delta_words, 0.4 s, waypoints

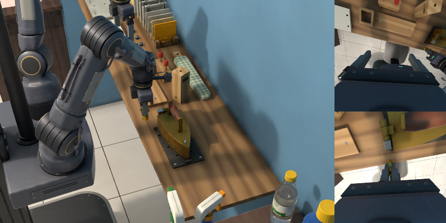R -91 1104 1259, 0 100 1, 23 1 -97, 6. L -169 915 1499, 0 100 0, 48 0 -88, 110. Base. Camera 2018, -1 66 75, 100 1 0

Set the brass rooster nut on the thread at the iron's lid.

R right 2 up 33 near 61 ccw 36 close 6 L right 0 B500500500
